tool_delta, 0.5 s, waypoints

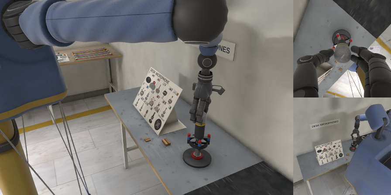R 231 552 891, -2 100 -2, -55 -3 -83, 49, tips 0 -36 177, 15 35 178, -15 36 178. Base. Camera 797, -1 45 89, 100 3 0

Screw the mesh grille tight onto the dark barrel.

R499500500500502420489t500506500i500494500m500495500 B500500500
